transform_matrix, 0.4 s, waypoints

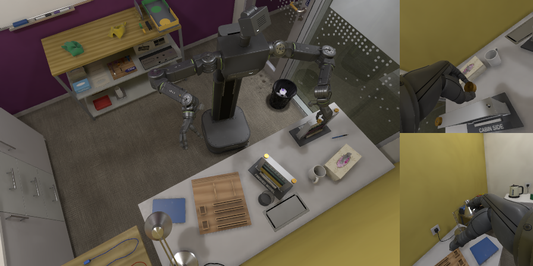R 563 -402 1296, 80 28 -53, 47 -84 26, 81, tips 13 -10 103, 18 89 104, 3 90 105, -11 90 102, -24 88 86. L 496 383 1055, 0 -1 -100, -91 -42 1, 12, tips 13 -23 105, 12 -57 105, 5 -37 56, -8 -35 50, -18 -34 45. Base. Camera 993 -452 2291, -43 8 -90, 23 97 -2
right matrix: 0.370 0.471 0.801 0.563 0.461 -0.841 0.282 -0.402 0.806 0.265 -0.529 1.296; gripper: 0.081; thumb: 0.013 -0.010 0.103; index: 0.018 0.089 0.104; middle: 0.003 0.090 0.105; ring: -0.011 0.090 0.102; little: -0.024 0.088 0.086
left matrix: 0.424 -0.906 -0.003 0.496 -0.906 -0.424 -0.012 0.383 0.009 0.008 -1.000 1.055; gripper: 0.012; thumb: 0.013 -0.023 0.105; index: 0.012 -0.057 0.105; middle: 0.005 -0.037 0.056; ring: -0.008 -0.035 0.050; little: -0.018 -0.034 0.045
base: 0.000 0.000 0.000

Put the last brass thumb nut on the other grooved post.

right matrix: 0.370 0.471 0.801 0.562 0.461 -0.841 0.282 -0.402 0.807 0.265 -0.528 1.296
left matrix: 0.467 -0.884 0.002 0.469 -0.884 -0.467 -0.009 0.375 0.009 0.002 -1.000 1.019; gripper: 0.000; thumb: 0.013 -0.028 0.103; index: 0.013 -0.051 0.104; little: -0.017 -0.034 0.045
